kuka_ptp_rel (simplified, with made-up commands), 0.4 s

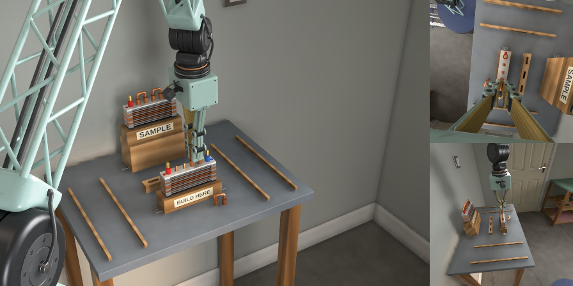R joints 47 47 105 -1 28 43, 554 -568 951, 0 -1 -100, 100 1 0, 7. Torso joints 245. Base. Camera -597 18 1795, 74 -41 -53, -49 -87 -1

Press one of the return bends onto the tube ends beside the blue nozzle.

PTP_REL {A1 0.00, A2 -0.08, A3 0.00, A4 0.00, A5 0.08, A6 0.00}
GRIP(18.2)
